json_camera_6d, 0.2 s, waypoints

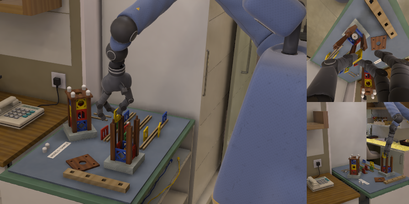R -141 33 1634, -6 80 60, -93 18 -32, 22, tips 0 -12 176, 15 57 178, -15 8 177. Base. Camera 930, 4 -92 -39
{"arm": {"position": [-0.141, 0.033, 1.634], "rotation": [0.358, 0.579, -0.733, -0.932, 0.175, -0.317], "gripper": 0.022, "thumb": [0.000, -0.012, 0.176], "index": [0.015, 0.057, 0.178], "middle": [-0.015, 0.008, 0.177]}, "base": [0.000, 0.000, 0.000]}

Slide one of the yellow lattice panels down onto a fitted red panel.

{"arm": {"position": [-0.142, 0.061, 1.645], "rotation": [0.356, 0.583, -0.730, -0.932, 0.168, -0.320], "gripper": 0.007, "thumb": [0.000, -0.009, 0.175], "index": [0.015, 0.057, 0.178], "middle": [-0.015, 0.004, 0.175]}, "base": [0.000, 0.000, -0.001]}
